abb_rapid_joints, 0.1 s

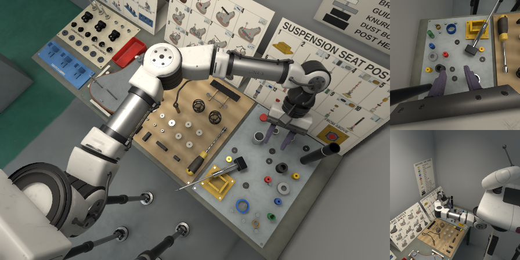R joints -13 90 96 76 -125 -94 -73, 669 -284 130, -56 -11 -82, -19 98 -1, 42. Torso joints 660. Base. Camera 423 -233 790, 19 26 -95, 60 -80 -9
MoveAbsJ [-12.7,90.3,96.3,75.9,-125.1,-93.6,-73.4], vmax, fine, tool0;
g_MoveTo 41.7;
Set_torso [659.7];
Set_base [0.0,0.0,0.0];

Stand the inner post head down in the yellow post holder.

MoveAbsJ [-16.6,94.5,95.6,87.3,-120.5,-91.7,-73.9], vmax, fine, tool0;
g_MoveTo 31.7;
